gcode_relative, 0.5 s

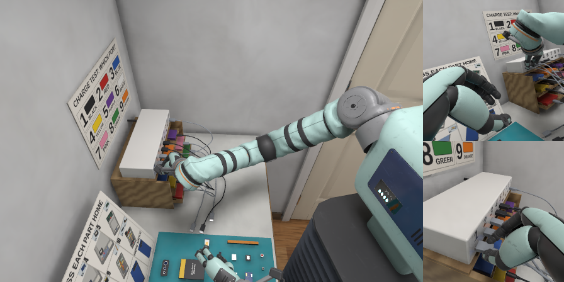R 562 -371 194, 61 -20 -77, -29 -96 2, 1, tips 9 31 103, 13 51 105, 5 38 53. L 452 -66 208, 3 -72 -69, -78 42 -47, 26, tips 13 -20 104, 18 -58 105, 4 -58 105. Base. Camera 509 192 875, -14 -69 -71, -98 19 0

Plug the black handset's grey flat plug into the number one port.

T1 G91 G1 X2.2 Y-0.2 Z-0.2 A0.0 B0.0 C0.0 S0.5
T1 M100 (thumb) 1.2 -0.7 0.3
T2 G91 G1 X0.0 Y0.0 Z0.0 A0.0 B0.0 C0.0 S26.1
